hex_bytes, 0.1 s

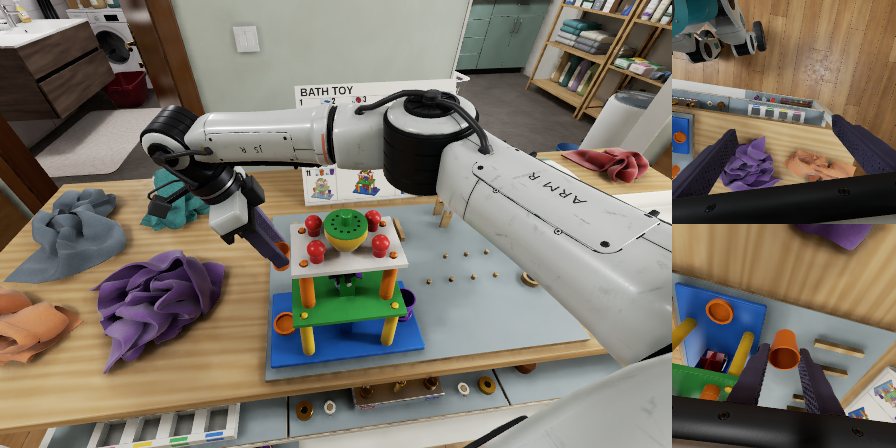R -106 416 372, 36 93 10, -25 -1 97, 39. L -407 165 20, 0 100 0, -91 0 -41, 128. Base. Head -24 43. Camera 519, 0 68 73, 100 0 0

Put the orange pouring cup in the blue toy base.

8296F47C27E48077ADC5C800800800800800800000800800800800800
